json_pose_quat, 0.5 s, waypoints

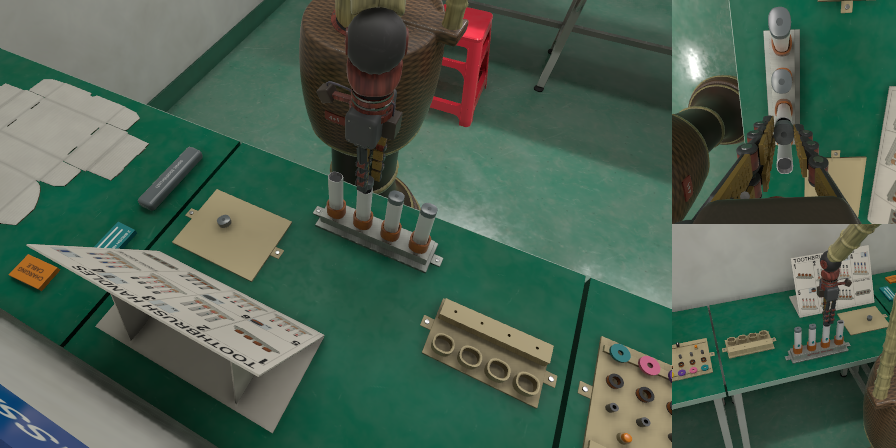R 442 216 193, 0 0 -100, 100 7 0, 24. Base. Camera 895 424 787, -47 -29 -84, -50 86 -2
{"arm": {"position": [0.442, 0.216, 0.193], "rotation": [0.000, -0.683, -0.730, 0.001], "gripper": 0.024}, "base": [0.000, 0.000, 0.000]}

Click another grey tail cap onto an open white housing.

{"arm": {"position": [0.442, 0.215, 0.181], "gripper": 0.013}, "base": [-0.001, 0.000, 0.000]}
